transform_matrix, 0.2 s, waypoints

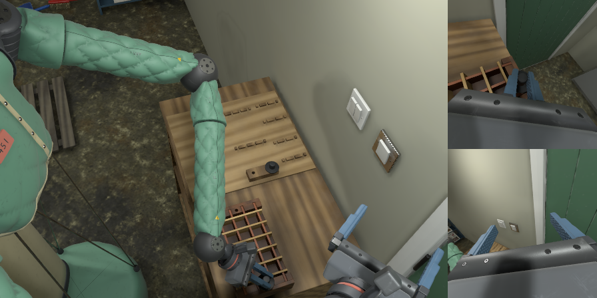R 879 -307 691, 65 75 -12, 76 -65 7, 110. L 743 -181 102, 76 -26 -59, -33 -95 0, 19. Camera 612 -566 1285, 1 58 -81, 100 -2 0
right matrix: 0.025 0.761 0.649 0.879 0.135 -0.646 0.752 -0.307 0.990 0.069 -0.119 0.691; gripper: 0.110
left matrix: 0.559 -0.326 0.762 0.743 -0.193 -0.945 -0.263 -0.181 0.806 0.000 -0.591 0.102; gripper: 0.019

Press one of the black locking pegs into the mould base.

right matrix: 0.024 0.760 0.649 0.879 0.136 -0.646 0.751 -0.307 0.990 0.071 -0.119 0.691
left matrix: 0.562 -0.315 0.765 0.743 -0.187 -0.949 -0.253 -0.181 0.806 -0.001 -0.592 0.097; gripper: 0.000
